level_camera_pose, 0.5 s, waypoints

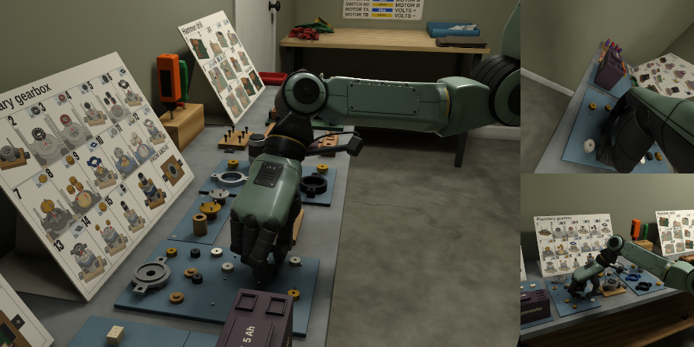R 16 427 595, -2 100 -5, -46 -6 -88, 10, tips 22 36 129, 23 77 131, 8 53 89, -13 48 79. Camera 437, 0 42 91, 100 0 0
R504607399498600495454494412010t500500500i500500500m500500500r500500500

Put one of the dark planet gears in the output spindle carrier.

R483600395496600495443494418010t500499500i500499500
